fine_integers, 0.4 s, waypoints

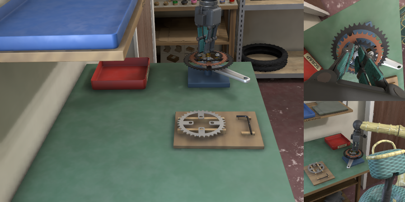R 677 -445 118, 4 3 -100, -59 81 0, 14. Camera 1052 817 667, -11 -85 -51, -99 16 -6
67696,-44478,11825,-9517,29390,271,1389

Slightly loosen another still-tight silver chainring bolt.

67848,-44736,11430,-5620,30397,122,1389
